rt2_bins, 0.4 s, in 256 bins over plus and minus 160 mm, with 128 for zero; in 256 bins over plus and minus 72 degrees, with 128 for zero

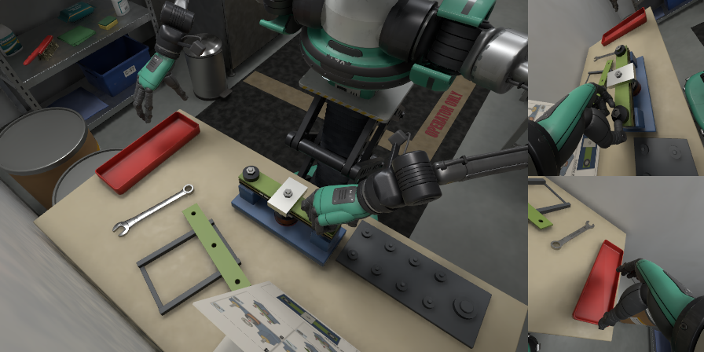R 404 -341 956, 0 1 -100, 98 -19 0, 96, tips 15 -12 123, 21 106 124, 4 106 125, -13 107 122, -28 104 102. L 448 178 956, -1 1 -100, -38 92 2, 16, tips 17 -25 106, 17 -69 108, 6 -44 74, -10 -40 66, -21 -40 59. Base. Camera 772 282 1542, -46 -38 -80, -60 80 -3

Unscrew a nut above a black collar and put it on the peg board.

0 128 128 128 128 128 128 0 128 128 128 128 128 128 128 128 128 128 128 128 128 128 128 127 125 128 128 129 43 213 128 128 128 128 128 128 128 128 128 128 128 128 128 128 128 128 128 128
